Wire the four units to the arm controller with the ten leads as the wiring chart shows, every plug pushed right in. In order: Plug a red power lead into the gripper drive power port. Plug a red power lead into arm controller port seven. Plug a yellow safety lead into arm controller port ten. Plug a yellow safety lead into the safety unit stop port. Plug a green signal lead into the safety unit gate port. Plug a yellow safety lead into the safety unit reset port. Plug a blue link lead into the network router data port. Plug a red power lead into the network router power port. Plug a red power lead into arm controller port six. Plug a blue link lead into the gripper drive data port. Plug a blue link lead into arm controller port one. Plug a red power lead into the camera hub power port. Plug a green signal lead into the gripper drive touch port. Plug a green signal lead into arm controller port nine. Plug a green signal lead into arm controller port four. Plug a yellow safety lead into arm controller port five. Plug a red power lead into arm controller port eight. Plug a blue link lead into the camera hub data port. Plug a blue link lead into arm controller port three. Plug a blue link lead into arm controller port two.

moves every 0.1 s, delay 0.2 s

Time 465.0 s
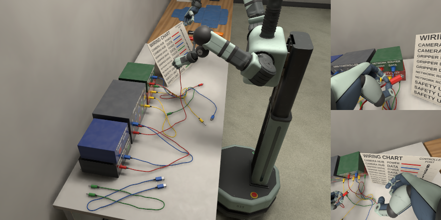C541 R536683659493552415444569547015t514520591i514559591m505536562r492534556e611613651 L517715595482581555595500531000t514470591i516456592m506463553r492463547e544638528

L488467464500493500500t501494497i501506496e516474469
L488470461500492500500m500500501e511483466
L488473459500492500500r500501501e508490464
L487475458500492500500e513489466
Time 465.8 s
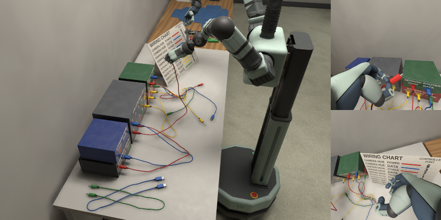C541 R536683658493552415444569547015t514520591i514559591m505536562r492534556e611613651 L505688562469581550585500553000t514470591i516456592m506463553r492464548e558618499

L484490451500492500500
L485492452500492500500
L485496452500491501500
L485500452499491501500
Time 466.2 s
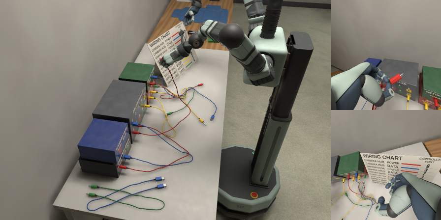C541 R536683658493552415444568547015t514520591i514559591m505536562r492534556e611613651 L498682541463581546578499563000t514470591i516456592m506463553r492464548e563619483

L485502453499492500500e502517474
L485504453500492500500
L485508453500492500500
L486510454500492501500
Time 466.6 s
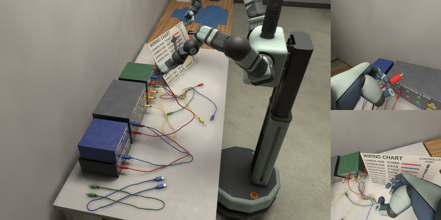C541 R536683658493552415444568547015t514520591i514559591m505536562r492534556e611613651 L491681520457581540569500572000t514470591i516456592m506463553r492464548e565625470

L486514454500491501500
L487518455500491500500
L487521457500491500500
L487522458500491501500
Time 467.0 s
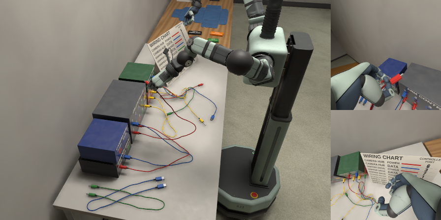C541 R536683658493552415444568547015t514520591i514559591m505536562r492534556e611613651 L483687496452581534558500582000t514470591i516456592m506463553r492464548e567635458

L488525460500492501500
L489529463500492500500
L490532465500491500500
L490534467500491501500
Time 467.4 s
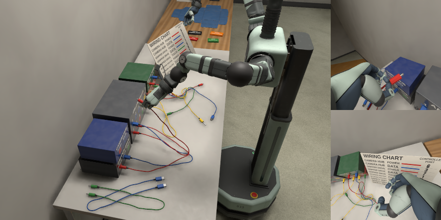C541 R536683658493553415444568547015t514520591i514559591m505536562r492534556e611613651 L477697480448580529548500588000t514470591i516456592m506463553r492464548e567641454

L491537470500491501500e489519499
L492540473499491501500
L494543477499492501500t501493497i502507496
L495544480500492501500t501494497i501506496
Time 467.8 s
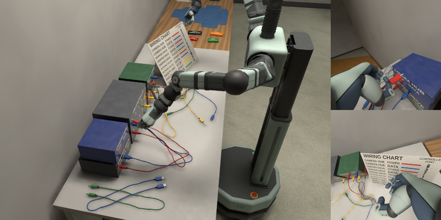C541 R536683658493553415444568547015t514520591i514559591m505536562r492534556e611613651 L471715463444580521534500594000t514470591i516456592m506463553r492464548e562651453

L495540484500493501500t501493496i500507495r500499499
L494536488500494500500t502492496i499508495
L493527494t502491495i502509494m500500499
L493520499t502490495
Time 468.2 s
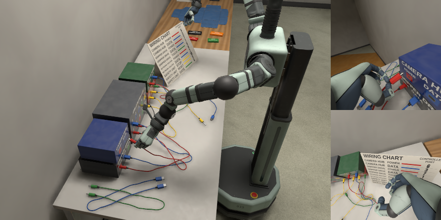C541 R536683658493553415444568547015t514520591i514559591m505536562r492534556e611613651 L468734454442580514523500597000t514470591i516456592m506462553r492464547e554658458

L495512501500499501500
L497506501t501494497i501506496
Li501505497
L501500501m500500501
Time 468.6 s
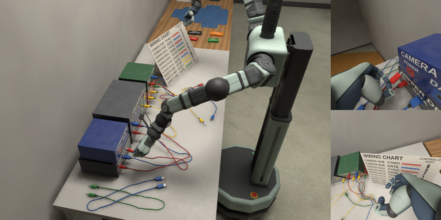C541 R536683658493553415444568547015t514520591i514559591m505536562r492534556e611613651 L465742453441580513521500598000t514470591i516456592m506463552r492463547e550661461

Lr500501501
hold
hold
hold
L501498501
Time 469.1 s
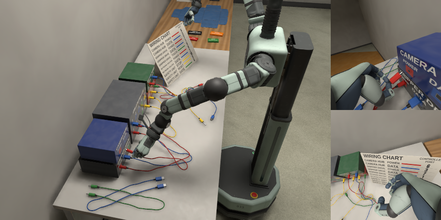C541 R536683658493553415444568547015t514520591i514559591m505536562r492534556e611613651 L464743453441580512521500598000t514470591i516456592m506463553r492464548e550662462

hold
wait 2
L501499500500500498500
L499500500499500496500
L497502499498500494500
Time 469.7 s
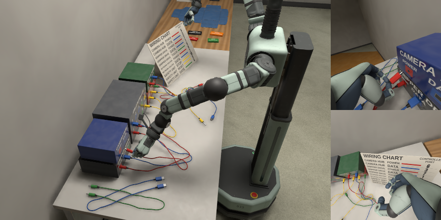C541 R536683658493553415444568547015t514520591i514559591m505536562r492534556e611613651 L464743454441580512521500598000t514470591i516456592m506463553r492464548e550662462

L497503499498500492500
L497502500499500493500
L499501500499500495500
L500500500
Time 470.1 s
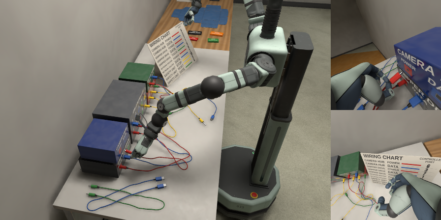C541 R536683658493553415444568547015t514520591i514559591m505536562r492534556e611613651 L463744453449585511521500598000t514470591i516456592m506463553r492464548e547662466

hold
hold
hold
L499499500
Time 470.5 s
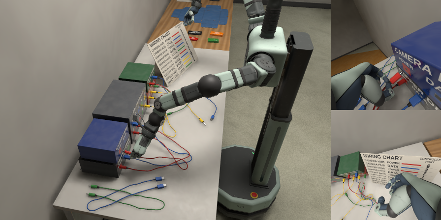C541 R536683658493553415444568547015t514520591i514559591m505536562r492534556e611613651 L462745453452587510521500598000t514470591i516456592m506463553r492464548e545663468

L496499500
L495498501
L495498502
L496498501
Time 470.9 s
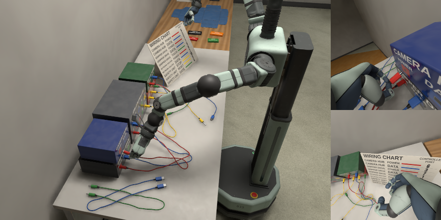C541 R536683658493553415444568547015t514520591i514559591m505536562r492534556e611613651 L461745453453587510521500598000t514470591i516456592m506463553r492464548e544663469

L497498501
hold
Li501506496
Lt501493497i501507496
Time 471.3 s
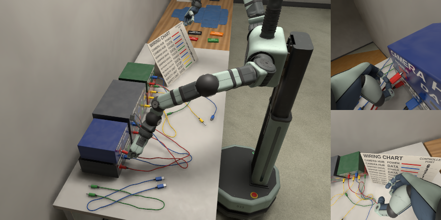C541 R536683658493553415444568547015t514520591i514559591m505536562r492534556e611613651 L459744454453588510521500598000t514470591i516456592m506463553r492464548e543664471

Lt502492496i502508495
Lt502490495i502509494r500499499
L500496501t502489494i502510493
L500493501500500501500m500500499
L500491501
L500492502501500502500
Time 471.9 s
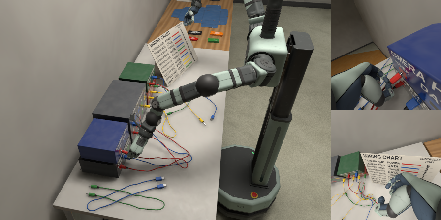C541 R536683658493553415444568547015t514520591i514559591m505536562r492534556e611613651 L459744454453588510521500598000t514470591i516456592m506463553r492463547e543664471

L500494502
hold
hold
hold
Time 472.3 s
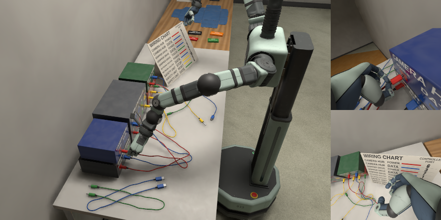C541 R536683658493553415444568547015t514520591i514559591m505536562r492534556e611613651 L459741454451587511521500598000t514470591i517456592m506463552r492463547e544662470

L498498502t504483490i503515488m500500501r500501501
L496498503t504478485i504520483
L493498505t505478485
L491497506
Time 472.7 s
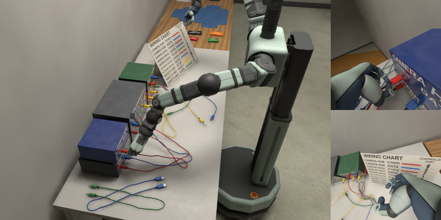C541 R536683658493553415444568547015t514520591i514559591m505536562r492534556e611613651 L459741454451587510520500598000t514470591i516456592m506463552r492464547e544662470

L490497506t505477484r500499499
L489497507
L491498506
hold
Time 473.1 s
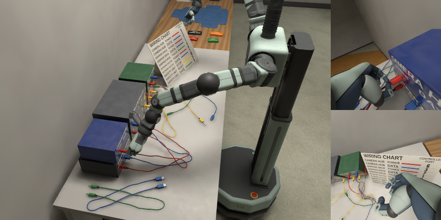C541 R537682658493553415444568547015t514520591i514559591m505536562r492534556e610613651 L457741454451587510520500598000t512470591i516456593m506463553r492464547e542663473

hold
L498498502
L501498499t506482488i504516488
L502499499t502493497i501506497
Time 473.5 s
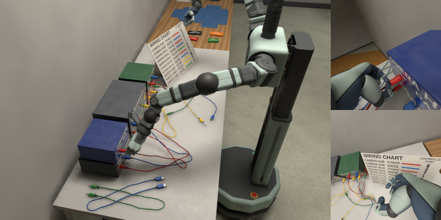C541 R537682658493553415444568547015t514520591i514559591m505536562r492534556e610613651 L457741454451587510520500598000t512470591i516456592m506463553r492463547e542663473

Lt500501500i500499500
hold
Li500498500
Lt500502500
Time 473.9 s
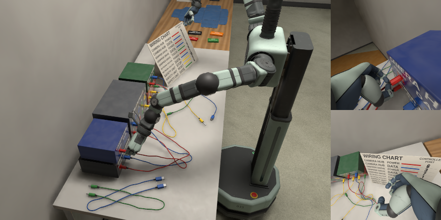C541 R536683658493552415445569547015t514520591i514559591m505536562r492534556e611613651 L457741454451587511521500598000t512470592i516457592m506463553r492463547e543663472

Lt500504500i499496500
Lt501506500i499492500m500501504r500501504
Lt502508500i499490499m500501506r500503505
Lt502508500i499490499m500501506r500502505
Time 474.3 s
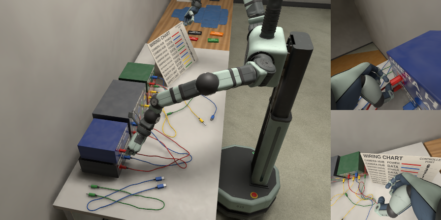C541 R536683658493553415444568547015t514520591i514559591m505536562r492534556e611613651 L457741454451586511521500598003t512473591i515453592m506463553r492463547e543662471

Lt501504499i499494500m499500505r500501505
Lt500500499
L502498500r500500503
L504495500t500499500m500500501
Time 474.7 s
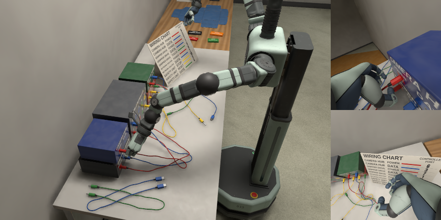C541 R536683658493553415444568547015t514520591i514559591m505536562r492534556e611613651 L457741454451586511521500598015t514481591i514442592m505464561r492466553e543662471

L508490499
L514483497
L518477497
L516475500501501500500
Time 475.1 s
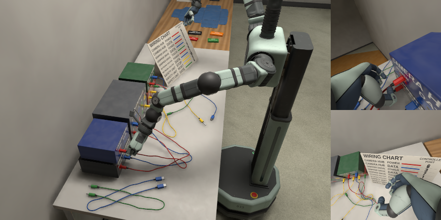C541 R536683658493553415444568547015t514520591i514559591m505536562r492534556e611613651 L459738454451586511521500598014t514479591i514442592m505464562r492466556e545661470

L509475505503503500500
L500474514505505500500
L491474522507506500500
L486472527508506500500
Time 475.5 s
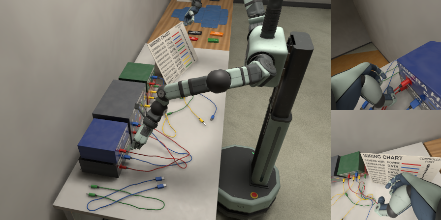C541 R536683658493553415444568547015t514520591i514559591m505536562r492534556e611613651 L464727455451586515524497597014t514479591i514442592m505464562r492466556e551653463

L485471529507506501500
L486472528507506501500
L487476524507506500500
L491482518506505500500
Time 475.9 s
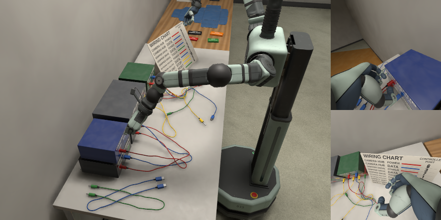C541 R536683658493552415444568547015t514520591i514559591m505536562r492534556e611613651 L458715468452583529533487593014t514479591i514442592m505464562r492466556e552648465

L495489511504504501500
L498494505502502501500
L501498500501500500500
hold
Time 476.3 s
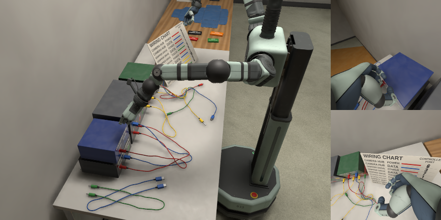C541 R536683658493552415444568547015t514520591i514559591m505536562r492534556e611613651 L454708475454580538540480590014t514479591i514442592m505464562r492466556e551646468

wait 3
L502500500
hold
L501500500
hold
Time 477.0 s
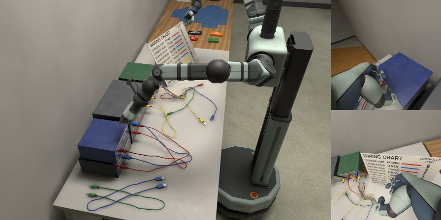C541 R536683658493553415444568547015t514520591i514559591m505536562r492534556e611613651 L454708475454580539539479590014t514479591i514442592m505464562r492466556e551646468

hold
hold
B501503500
B503511500
B506524500
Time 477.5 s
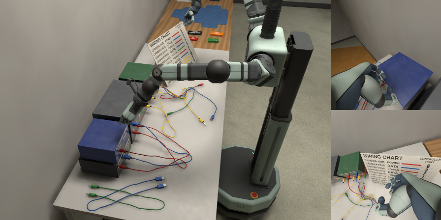C541 R536683658493552415444568547015t514520591i514559591m505536562r492534556e611613651 L454708475454580538539479590014t514479591i514442592m505464562r492466556e550646468

B509536500
B512545500
B513552500
B514556499
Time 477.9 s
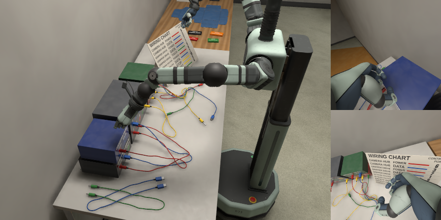C541 R529683645493552415444568547015t514520591i514559591m505536562r492534556e603613637 L447708461454580538539480590014t514479591i514442592m505464562r492466556e543646454

B514556499
B514553500
B512548500
B510541500
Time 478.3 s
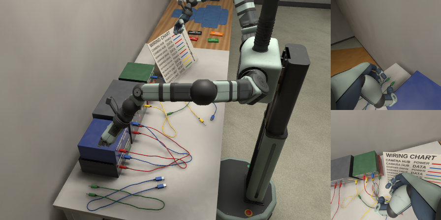C541 R518683621493553415445568547015t514520591i514559591m505536562r492534556e592613615 L435708438454580539539479590014t514479591i514442592m505464562r492466556e532646432

B508530500
B505519500
hold
hold
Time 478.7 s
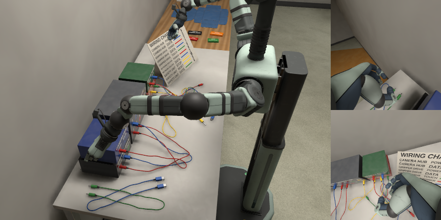C541 R511682608493553415445568548015t514520591i514559591m505536562r492534556e586613602 L428709424455580539539479589014t514479591i514442592m505464562r492466556e525646419

hold
hold
L500502496
hold
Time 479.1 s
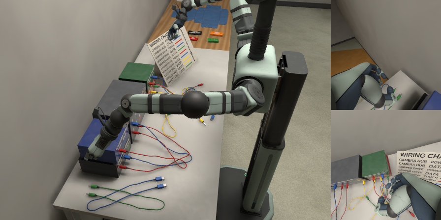C541 R512683610492552415444568547015t514520591i514559591m505536562r492534556e586613602 L429707427454580538540480590014t514479591i514442592m505464562r492466556e525646419

hold
hold
hold
hold
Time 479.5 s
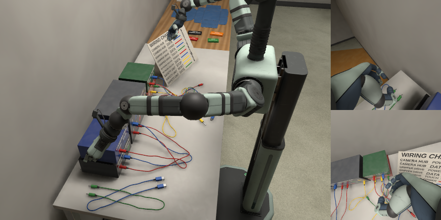C541 R511683609493553415445568547015t514520591i514559591m505536562r492534556e586613602 L429708425454580539539479590014t514479591i514442592m505464562r492466556e525646419

L501506500
L501515499
L501527499
L502536500
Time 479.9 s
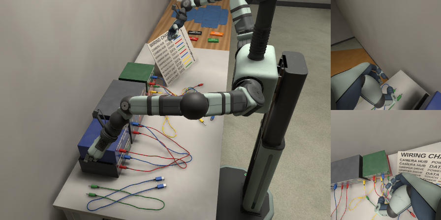C541 R511683609492553415444568547015t514520591i514559591m505536562r492534556e586613602 L429710426454580539539479590014t514479591i514442592m505464562r492466556e525646419

L502541500
L502542500
L502542500
L502542500
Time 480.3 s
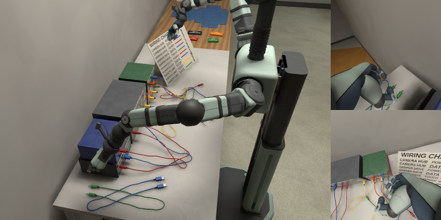C541 R511683609493553415444568547015t514520591i514559591m505536562r492534556e586613602 L429729425455580539539479590014t514479591i514442592m505464562r492466556e522655419

L501540500
L501537500
L502526500
L502515500
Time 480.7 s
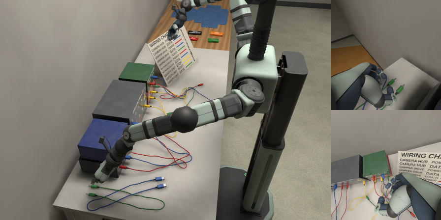C541 R511683609492553415444568547015t514520591i514559591m505536562r492534556e586613602 L429745425455580539539479590014t514479591i514442592m505464562r492466556e519663421

L502506500
hold
hold
hold
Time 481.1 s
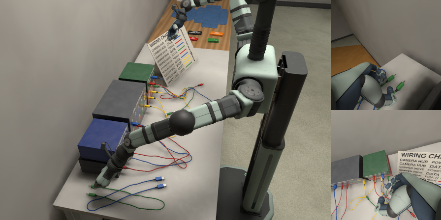C541 R511683609493553415444568547015t514520591i514559591m505536562r492534556e586613602 L429752426454580539539479590014t514479591i514442592m505464562r492466556e517668422

hold
hold
L500498500
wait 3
L499505496t500499500i500502500
L497511491t501496499i501504499m500500499r500500499
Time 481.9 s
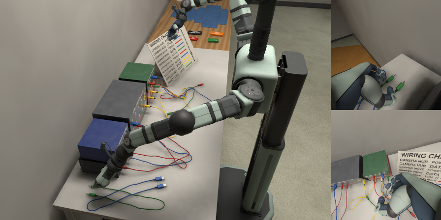C541 R511683609493553415444568547015t514520591i514559591m505536562r492534556e586613602 L428752426454580539539479590014t514479591i514442592m505464562r492466556e517668422

L494519487t500499499i500501499m500499500r500501500
L492523485t501500500i500499500m500500501
L495524489t500501501m500500501
L498522494500499501500
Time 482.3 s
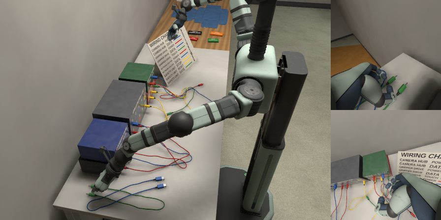C541 R511683609492553415444568547015t514520591i514559591m505536562r492534556e586613602 L426758421455580539539479590011t514477590i514444591m505463562r492466555e515676426

L500518497r500499500
L502513500
L502508501
L501504500
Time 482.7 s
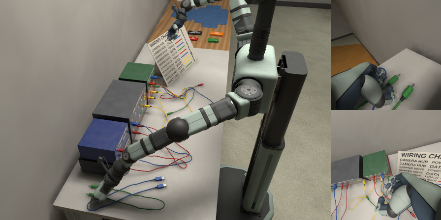C541 R511683609493553415445568547015t514520591i514559591m505536562r492534556e586613602 L424767419454580538539479590012t514478591i514443592m505464562r492467556e514683429

L501501500
hold
hold
hold
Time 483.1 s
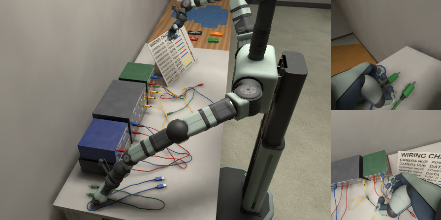C541 R511683609493553415444568547015t514520591i514559591m505536562r492534556e586613602 L424769419454580538539479590012t514478591i514443591m505464562r492466556e514686430

L501501500t500498499i500501500
Lt500495499i500505500
hold
Lt500497500
Li500505500
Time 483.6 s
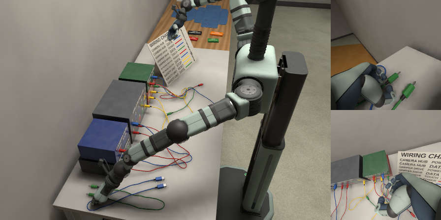C541 R511683609493553415444568547015t514520591i514559591m505536562r492534556e586613602 L424770418454580538539480590007t514475590i515446591m505464562r492466556e514686430

Lt500499500
Lt500498500i500505500
Lt500498500i500505500
Lt500497500i500505500
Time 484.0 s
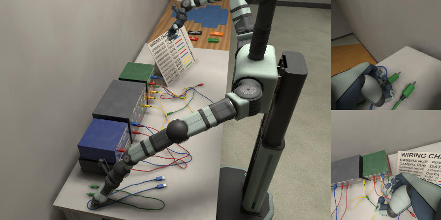C541 R511683609493553415444568547015t514520591i514559591m505536562r492534556e586613602 L424770418454580538539480590004t514473590i515450592m505464562r492466555e514686430

Lt500497500i500505500
Lt500499500i500502499
Lt501496498i501505497m500500498r500500499
Lt501495498i501506497r500500497
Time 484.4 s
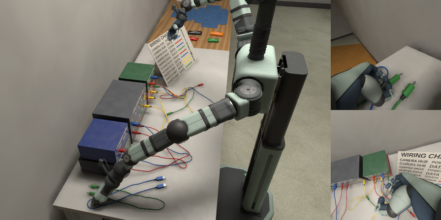C541 R511683609493553415444568547015t514520591i514559591m505536562r492534556e586613602 L424770418454580538539480590000t514471591i515453593m505464562r492466556e514686430

L502498500m500500497
L502495500
L501491500t501495497i501505497m500500498r500500498
L501487500t501494497m500500497r500500498
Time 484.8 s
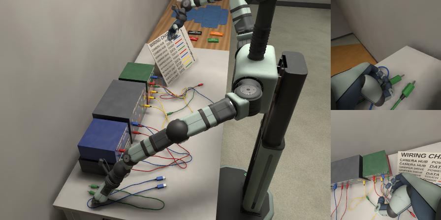C541 R511683609493553415445568547015t514520591i514559591m505536562r492534556e586613602 L425770419454580538539479590000t515470590i516455592m505464560r492466553e514686430

L502483500t501495498i501504498r500500498
L501480500m500500497r500500498
L501482500r500500498
L501487500m500499498r500499498
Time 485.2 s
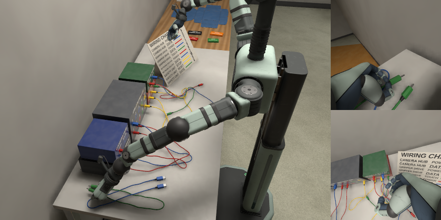C541 R511683609493553415444568547015t514520591i514559591m505536562r492534556e586613602 L425764419454580538539479590000t515470591i516455592m505464556r492466551e514681428

L501493500
hold
hold
L502494500
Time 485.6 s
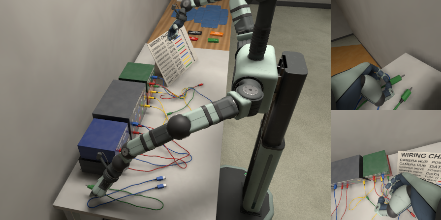C541 R511683609493553415444568547015t514520591i514559591m505536562r492534556e586613602 L424759419454580538539479590000t515470591i516455592m505463554r492465548e515677426

L503487500500499500500
L504478500500498500500
L504471501500497500500
L505466501500496500500
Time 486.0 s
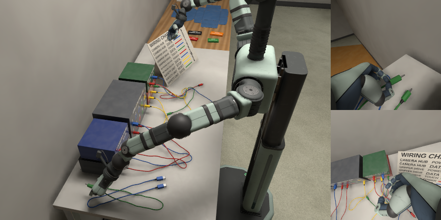C541 R511683609493553415445568547015t514520591i514559591m505536562r492534556e586613602 L425756419453580538538479590000t515470591i516455592m505463554r492465548e515674425

L505465501500496500500
L504465501500496500500
L505465500500496500500
L505463500500496500500e505483497
